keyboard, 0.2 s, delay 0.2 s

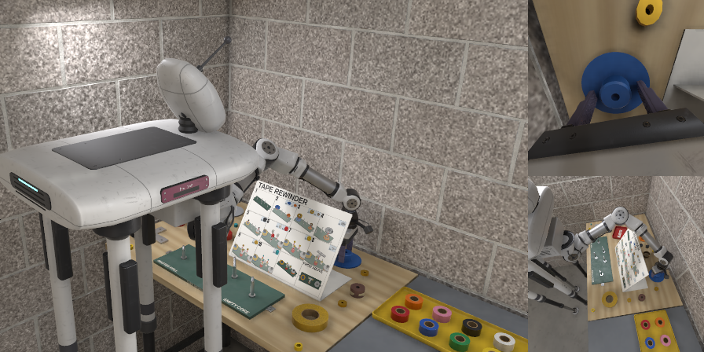R 336 972 1718, 0 100 0, -47 0 -88, 72. Base. Camera 996, 1 36 93, 100 -3 0

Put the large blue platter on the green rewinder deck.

> x62
